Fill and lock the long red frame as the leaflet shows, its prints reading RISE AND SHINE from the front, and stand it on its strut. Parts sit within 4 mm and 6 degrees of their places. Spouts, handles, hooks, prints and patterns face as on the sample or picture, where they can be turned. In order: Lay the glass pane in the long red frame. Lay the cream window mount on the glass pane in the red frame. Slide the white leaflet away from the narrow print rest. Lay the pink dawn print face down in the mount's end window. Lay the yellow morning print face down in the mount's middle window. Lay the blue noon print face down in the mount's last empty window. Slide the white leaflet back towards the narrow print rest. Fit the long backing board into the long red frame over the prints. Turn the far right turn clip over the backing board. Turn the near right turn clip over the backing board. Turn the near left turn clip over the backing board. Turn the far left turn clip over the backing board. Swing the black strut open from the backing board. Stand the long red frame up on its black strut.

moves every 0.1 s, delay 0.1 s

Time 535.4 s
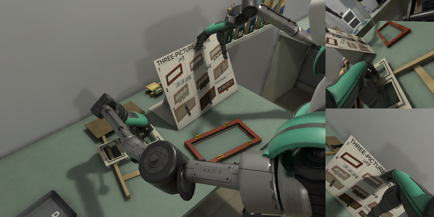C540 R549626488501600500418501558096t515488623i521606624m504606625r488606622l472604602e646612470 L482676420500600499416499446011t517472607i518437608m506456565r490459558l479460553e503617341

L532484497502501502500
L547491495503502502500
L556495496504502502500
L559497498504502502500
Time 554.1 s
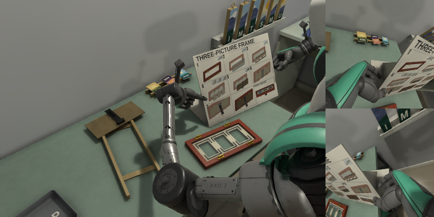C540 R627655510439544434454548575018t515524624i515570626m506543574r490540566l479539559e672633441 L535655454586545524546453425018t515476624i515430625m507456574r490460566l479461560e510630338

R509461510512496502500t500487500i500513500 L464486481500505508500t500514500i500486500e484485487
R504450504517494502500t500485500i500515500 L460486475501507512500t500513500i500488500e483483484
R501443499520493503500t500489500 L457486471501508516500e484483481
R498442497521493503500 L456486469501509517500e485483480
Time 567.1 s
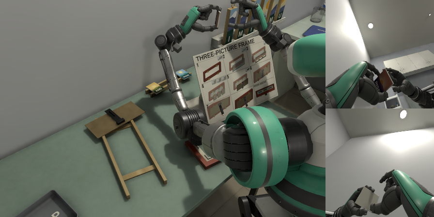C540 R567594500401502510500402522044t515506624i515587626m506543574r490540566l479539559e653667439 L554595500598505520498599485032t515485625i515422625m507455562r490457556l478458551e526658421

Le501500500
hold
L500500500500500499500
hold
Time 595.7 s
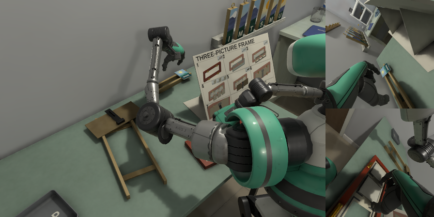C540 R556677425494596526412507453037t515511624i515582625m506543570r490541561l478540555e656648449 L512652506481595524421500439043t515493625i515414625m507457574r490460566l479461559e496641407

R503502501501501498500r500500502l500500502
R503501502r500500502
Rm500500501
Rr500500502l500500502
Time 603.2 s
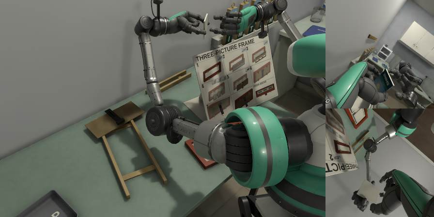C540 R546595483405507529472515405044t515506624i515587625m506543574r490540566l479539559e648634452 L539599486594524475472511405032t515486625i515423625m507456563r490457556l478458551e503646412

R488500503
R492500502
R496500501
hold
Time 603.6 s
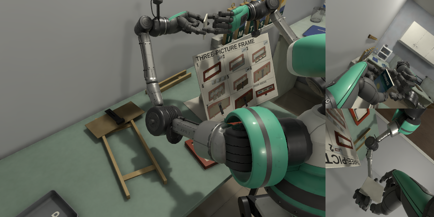C540 R542595485405507529472515405044t515506624i515587625m506543574r490540566l479539559e645633452 L539599486594525475472511405032t515486625i515423625m507456563r490457556l478458551e503646412

hold
Rt500502500i500497500
Rt500508500i500491500
Rt500511500i500488500
Rt500511500i500494500
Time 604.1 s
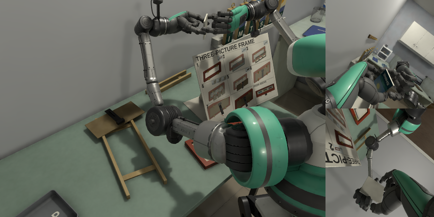C540 R541596484405507529472515405037t515511624i515582625m506543574r490540566l479539559e645633452 L539599486594525475472511405032t515486625i515423625m507456563r490457556l478458551e503646412

Rt500498500i500499500
Rt500501500i500495500m500500499
Rt501506499i501490499m500500497r500500497l500501498
Rt501510499i501488499l501500497
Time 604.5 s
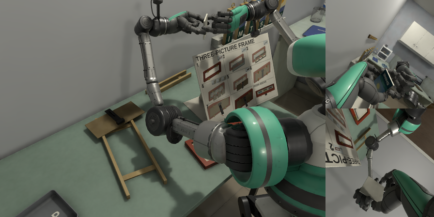C540 R541596484405507529472515405033t515513625i515579626m506543574r490540566l479539559e645633452 L539599486594525475472511405032t515486625i515423625m507456563r490457556l478458551e503646412

Rm500500497r500500497l501500497
Rt500512499i501487498m500500497r500500497l501500498
Rm500500497r500500497l500500498
Rm500500497r500500497l500500498
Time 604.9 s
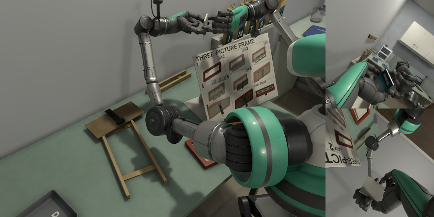C540 R541596484405507529472515405031t515514624i515578625m506543569r490540562l479539556e645633452 L539599486594525475472511405032t515486625i515422625m507456563r490457556l478458551e503646412

Rm500500497r500500497l500500498
Lt501491499i501509499
Rm500500497r500501498l500501498 Lt500497500i500503500
Lt500501500i500499500
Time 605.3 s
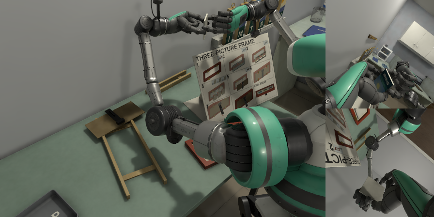C540 R541596484405507529472515405031t515514625i515577625m506543566r490539559l479539553e645633452 L539599486594525475472511405032t515486625i515422625m507456563r490457556l478458551e503646412

Lt500502500i500499500
Rm500501498r499501499l500501499 Lt500502500i500499500
Lt500503500i500498500
Lt500505500i500495500m500500502r500501501l500501501
Rr500501499l500501499 Lt500505500i500494500m500501506r500500503l500500503
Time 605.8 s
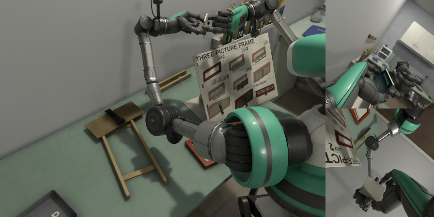C540 R541596484405507529472515405032t515514625i515577625m506544563r490541557l478541552e645633452 L539599486594525475472512405037t515489625i515419625m507456563r490457556l478458551e503646412

Lm500502507r500501504l500501504
Lm500501507r500503504l501503504
Rm500501500r500502499 L500499500m500500505r500502505l501502504
R502499499 L497498501m500499504r500500504l501501504
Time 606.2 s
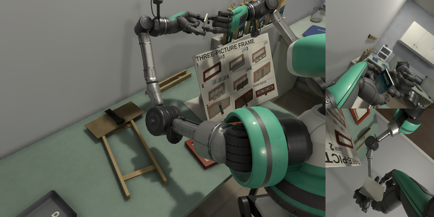C540 R541596484405507529472515405032t515514625i515577625m506545563r490542556l478542551e645633452 L539599486594525475472511405043t515493625i515414625m507457571r490459561l478461556e503646412

R505500498500500499500 L494497501r500499503
R509504494499501497500e513503502 L490497502r500500502
R512510489496504495500e520508502 L487496503l500500501
R514521482492508491500e527515500 L489496503r500501501
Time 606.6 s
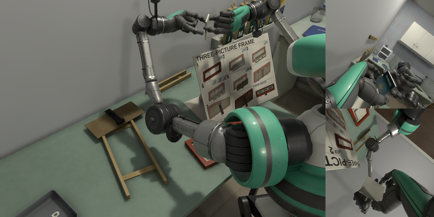C540 R544597483405510530471515405032t515514625i515577625m506545563r490543555l478542551e650635452 L535598487594524475472511405043t515493625i515414625m507456574r490459565l479461559e502643413

R515530475489511488500e532515499 L492497501
R515537470487513485500 L496499500r500500501
R515540468486514483500
R515541468485515483500
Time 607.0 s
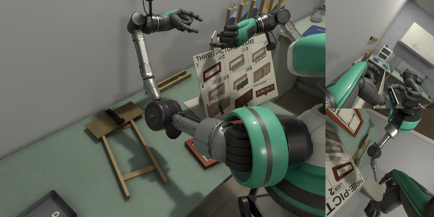C540 R551612472416534543456506410032t515514625i515577625m506545563r490543555l478542551e665640452 L532598487594524475472511405043t515493625i515414625m507456574r490460566l479461560e502641413

R514542469485515483500
R514542469484515482500
R514541469484515482500
R514542470485515482500
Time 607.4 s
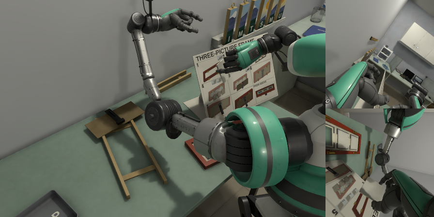C540 R558631459440563549437501422032t515514625i515577625m506545563r490543555l478542551e672639451 L532598487594525475472511405043t515493625i515414625m507456574r490460566l479461560e502641413

R514542470485515482500
R514542471485515483500
R513542471485515483500
R513541472485515483500e495502501
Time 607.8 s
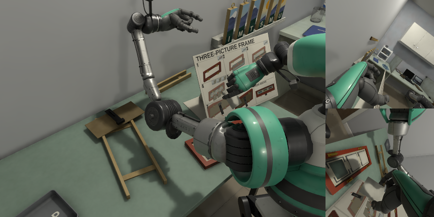C540 R565651445470585543422503438032t515514625i515577625m506545563r490543555l478542551e672640451 L532598487594525475472511405043t515493625i515414625m507456574r490460566l479461560e502641413

R512538474486514484500
R510530480490511488500
R506520486493507492500
R503509492496503496500
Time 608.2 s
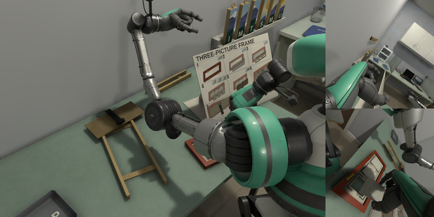C540 R571667435495595530413511453032t515514625i515577625m506545563r490543555l478542551e670642451 L532598487594525475472511405043t515493625i515414625m507456574r490460566l479461560e502641414

hold
R500500500
R500500500500500500500
R500501500
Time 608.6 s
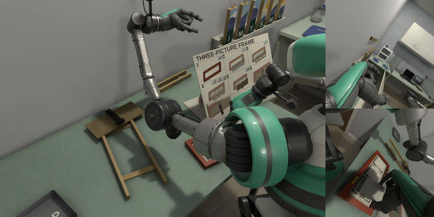C540 R572668434498596528412512454032t515514625i515577625m506545563r490543555l478542551e670643451 L532598487594525475472511405043t515493625i515414625m507456574r490460566l479461560e502641414

R500506500
R500512499500501500500
R500515499
R501515499
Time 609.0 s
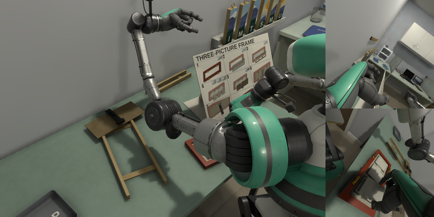C540 R571673433498596528412512454032t515514625i515577625m506545563r490543555l478542551e671645450 L532598487594525475472511405043t515493625i515414625m507456574r490460566l479461560e502641414

R500512499
R500507499
R500503498
R500501497
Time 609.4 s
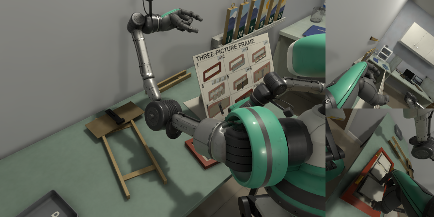C540 R572676433498596528412512454032t515514625i515577625m506545563r490543555l478542551e671647449 L532598487594525475472511405043t515493625i515414625m507456574r490460566l479461560e502641414

R499501496
R499500497t501509499i501491499
Rt500503500i500497500
Rt501500500i500501500
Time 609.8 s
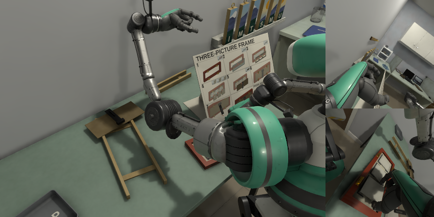C540 R571677432498596528412512454034t514513625i515578625m506545563r490543555l478542551e671647449 L532598487594525475472511405043t515493625i515414625m507456574r490460566l479461560e502641414

Rt500499500i500501500
R500500499t500498500i500502500
Rt500498500i500502500
Rt500498500i500503500
Rt500499500m500499504r500499502l500499501
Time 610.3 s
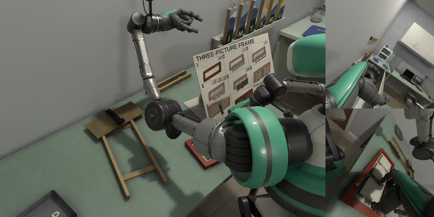C540 R571677432498596528412512454037t514511625i515581625m506545563r490543555l478542551e671647449 L532598487594525475472511405043t515493625i515414625m507456574r490460566l479461560e502641414

R501499500t501500500m500499506r500498506l501498505
R502500501501500498500m500500506r500498504l500498504
R503501502502500497500m500500506r500497504l501498504
R503501501502500497500t500501500m500499505r500498504l501499504
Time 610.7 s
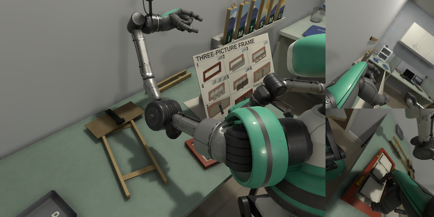C540 R572677432500596529412514454038t515510625i515582625m506545570r490541561l478539555e671646449 L532598487594525475472511405043t515493625i515414625m507456574r490460566l479461560e502641414

R503500501501500497500m500499504
R502500501501500498500l500500503
Rr500500502
Rr500501501
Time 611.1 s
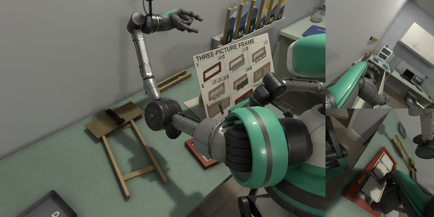C540 R573677433503595531413517455037t515511625i515583625m506544574r490539565l478539559e670645450 L532598487594525475472511405043t515493625i515414625m507456574r490460566l479461560e502641414

Rr500501501
R501500500t500497500i500503500r500501501
R501495500t500496500i500505500
R500488500i501505500
R500479499i500502500
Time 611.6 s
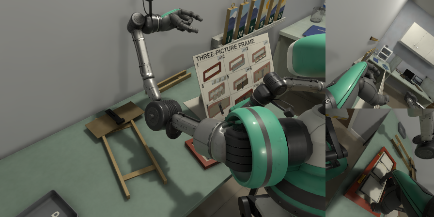C540 R573675433503595531413517455042t515508625i515587625m506544574r490540566l478539559e670644450 L532598487594525475472511405043t515493625i515414625m507456574r490460566l479461560e502641414

R500472499499501500500 L501499499i500502500
R500467500496504501500i500499500 L509501496498499502500t500494500i500508500
R500464501493508502500t500502500i500497500 L519505491495498505500t500490500i500512500
R500461502488513504500t500507500i500492500 L531508485493497508500t500490500i500512500
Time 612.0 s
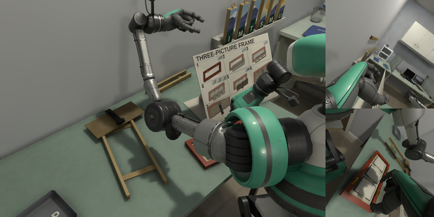C540 R573661433503597525410513459043t515507625i515586625m506544574r490540566l478539559e668639452 L536599486593527476473507404035t515488625i515421625m507456574r490460566l479461560e501643412

R501459502484518506500t500510500i500488500e505490501 L542510480491497511500t500491500i500505500
R502459503483520507500t500510500i500488500 L549512477489497513500t500492500i500505500
R501459503482520507500t500509500i500495500 L551513477488496513500t500499499i501505499
R501460502481520506500t500507500i500495500 L550513477488496513500t500500499i500503500
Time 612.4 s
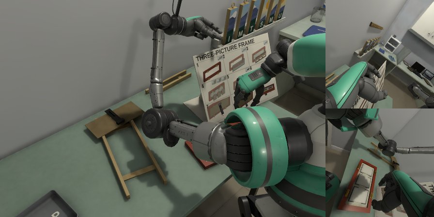C540 R573643433496600500401496486025t515519625i515574625m506544574r490540566l478539559e670636452 L556604476588540475479488403021t515479625i515429625m507456574r490460566l479461560e499646408

R503461503482520506500t500501499i500494499 L550513477489496513500t500499500i500501500
R510467504483520506500t500500499i500498500m500500501 L549512477489496513500t500493499i500504499m500500499r500500499l500500499
R519475506484518506500t500502500i500498500 L546511478489496512500t500499500i499500500m499500500r500501500l501500500
R534489510486516505500t501507499i501495499m500500499r500500499l500500499 L536508484492497509500t500499500i500501500r500500501
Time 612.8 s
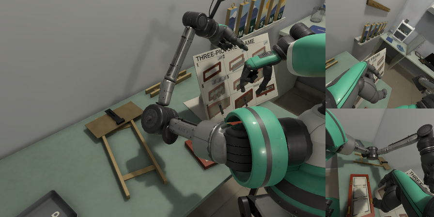C540 R577629434483596477402487517021t515521624i515571625m506543574r490540566l478539559e676635451 L577610466581552473489468406017t515476624i515432625m506456573r490460565l479461559e501643411

R547501513487514505500t500499500i500499500m499500500r499500500l501500500 L524505490495498506500i500498501m500500501r500500501
R553507515488513505500t500500501i500501500 L512503495497499503500
R556510515488512504500m500500501r500500501l500500501e563514459 L503500498499500501500
R557511515488512504500 L499499499
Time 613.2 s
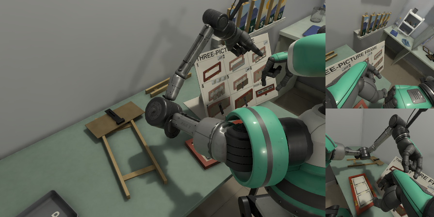C540 R599630440470588464410485540019t515523625i516569625m506543574r490540566l479539559e702643438 L584612463579555472493463407019t515477624i515430626m506457574r490460566l479461560e502641414

R556511514489512503500
R550510512491510503500t500500499
R543508511492509503500
R539508511492508502500e535465449 L500500500
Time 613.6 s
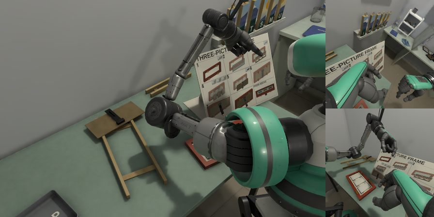C540 R620634445458581458419488557018t515524624i516570625m506543574r490540566l478539560e723639414 L584612463579555472492463407019t515477624i515430626m506457574r490460566l479461560e502641414

R531506508494506502500e525462457
R522504506496504501500e511486475
R518504504496503501500e502514488
R519504504496504501500e498529491
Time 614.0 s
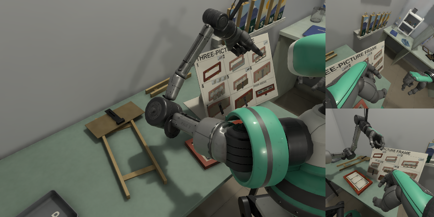C540 R631636447453576455423490563018t515523624i516570625m506543574r490540566l478539560e730633401 L584612463579555472492463407019t515477624i515430626m506457574r490460566l479461560e502641414

R520504505496504501500e496530492
R520503505496504501500
R532506507494507502500
R548510511491510503500
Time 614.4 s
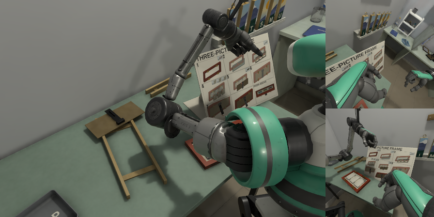C540 R641638450447572454429493570018t515523624i516570625m506543574r490540566l478539560e727648396 L584612463579555472492463407019t515477624i515430626m506457574r490460566l479461560e502641414

R557512514489512504500
R558512514488512504500
R557511513488512503500
R557511513489512503500
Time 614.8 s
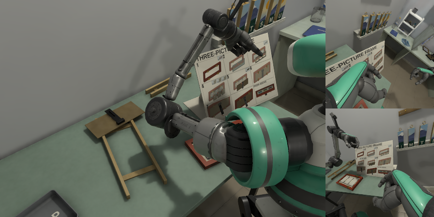C540 R665642456434560454444502583018t515523624i516570625m506543574r490540566l478539560e723659388 L584612463579555472492463407019t515477624i515430626m506457574r490460566l479461560e502641414

R557511513489512504500e501499492
R558511514488512504500
R558511514489512503500
R557511513489512503500
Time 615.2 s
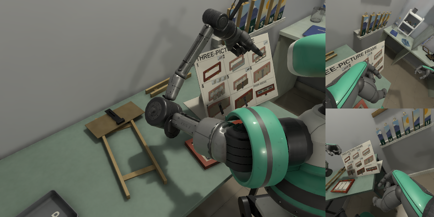C540 R690647462422548459461514591018t515523624i516570625m506543574r490540566l478539560e724658385 L584612463579555472492463407019t515477624i515430626m506457574r490460566l479461560e502641414

R556511513489512504500
R556511514489512504500
R556511513489512503500
R553510513489512503500e510474513
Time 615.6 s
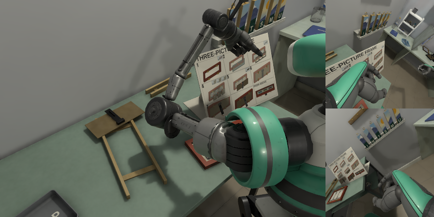C540 R715651467413536467477528593018t515523624i516570625m506543574r490540566l478539560e726652389 L584612463579555472492463407019t515477624i515430626m506457574r490460566l479461560e502641414

R543507510491509503500
R530505508494506502500
R516502505497504500500
hold
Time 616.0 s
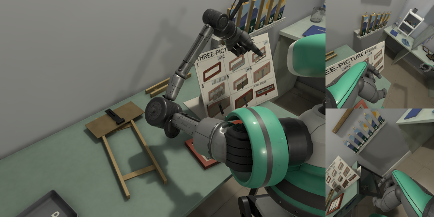C540 R729653471408530473485536592018t515523624i516570625m506543574r490540566l478539560e729644393 L584612463579555472492463407019t515477624i515430626m506457574r490460566l479461560e502641414

hold
hold
R500500500
B500502508
B501506524
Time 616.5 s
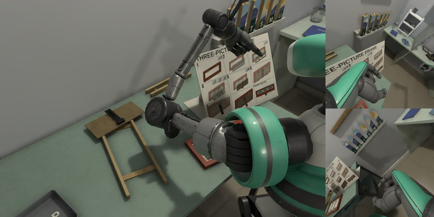C540 R729654471408530474486536592018t515523624i516570625m506543574r490540566l478539560e728644394 L584612463579555472492463407019t515477624i515430626m506457574r490460566l479461560e502641413

B502511541
B502514553
B502516559
B502515558
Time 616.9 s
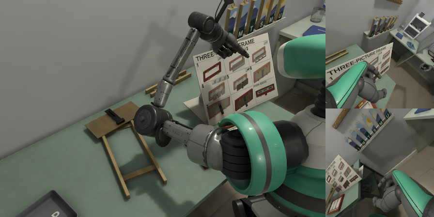C540 R706654486413530462474537589018t515523624i516570625m506543574r490540566l478539560e715644411 L564612459582555482505463407019t515477624i515430626m506457574r490460566l479461560e488641396

B502512549
B501508534
B500504516
B501503512
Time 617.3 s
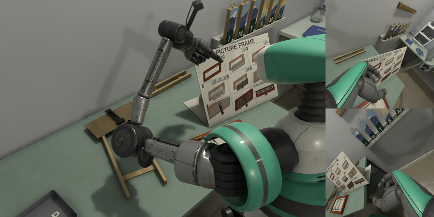C540 R683653497419531451462537585018t515523624i516570625m506543574r490540566l478539560e704644422 L545612451584555493517463409019t515477624i515430626m506457574r490460566l479461560e480641382

B503506524
B505510542
B507513555
B507515560
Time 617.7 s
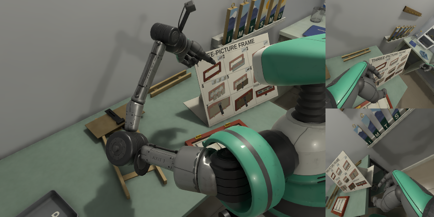C540 R667654504423530444455536581018t515523624i516570625m506543574r490540566l478539560e690644434 L533612446583555501525463411019t515477624i515430626m506457574r490460566l479461560e472641369

B507515557
B505512548
B503507532
B501503514
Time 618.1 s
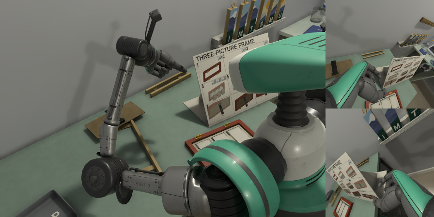C540 R633653512434531432442537573018t515523624i516570625m506543574r490540566l478539560e672644446 L511612434583555514539463416019t515477624i515430626m506457574r490460566l479461560e465641350

hold
hold
hold
hold
